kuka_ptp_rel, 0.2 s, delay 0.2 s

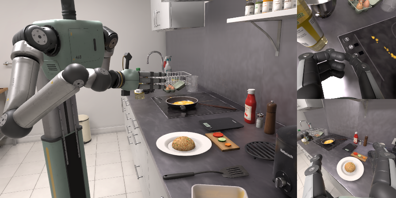R joints 19 34 -4 118 -68 13 141, 495 -62 366, 21 96 -16, 98 -21 3, 126, tips 0 -75 145, 23 74 147, 0 74 147, -23 74 147. L joints -30 13 73 94 -4 -57 137, 14 844 86, -14 72 -68, 98 19 0, 0, tips 0 0 145, 23 -11 109, 0 -11 108, -23 -11 109. Torso joints 923. Base. Camera 950 -869 531, -47 84 -25, 88 48 -5

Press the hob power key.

R: PTP_REL {A1 -0.06, A2 0.02, A3 0.04, A4 -0.01, A5 0.01, A6 0.05, A7 -0.05}
L: PTP_REL {A1 0.49, A2 4.57, A3 -0.01, A4 -8.72, A5 -1.26, A6 4.54, A7 0.74}
